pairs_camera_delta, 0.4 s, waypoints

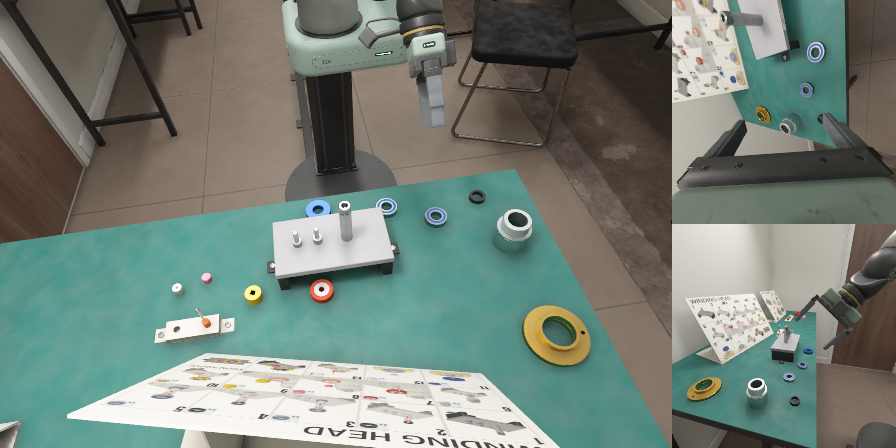R 159 -172 693, 17 96 22, 9 -24 97, 110. Base. Camera 643, -6 -60 -80

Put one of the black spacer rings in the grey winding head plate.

position x=+21 y=+32 z=+26 rotation rx=-10.2 ry=-31.7 rz=-7.2 | base forward=+0 left=+0 turn_left=+0.0
